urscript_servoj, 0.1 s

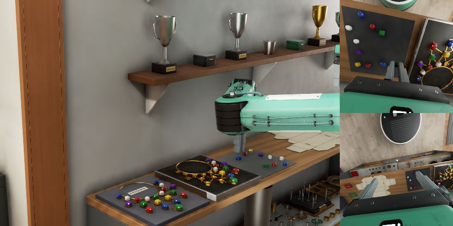R joints 111 41 -82 126 -64 98 -93, 402 -136 313, 0 0 -100, 0 100 0, 110. L joints 81 25 -87 84 82 -87 59, 649 93 63, 0 0 -100, 0 100 0, 12. Torso joints 591. Camera -387 1483 671, 68 -68 -27, -71 -71 2
servoj([1.9405, 0.7218, -1.4386, 2.1951, -1.1238, 1.7047, -1.6182]) # right
rq_move(0) # right
servoj([1.4109, 0.4346, -1.5260, 1.4664, 1.4228, -1.5262, 1.0310]) # left
rq_move(226) # left
set_torso([0.591])

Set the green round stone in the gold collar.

servoj([1.9391, 0.7218, -1.4400, 2.1964, -1.1262, 1.7036, -1.6177]) # right
servoj([1.4025, 0.5459, -1.5187, 1.5310, 1.4248, -1.5263, 0.9844]) # left
rq_move(255) # left
set_torso([0.592])
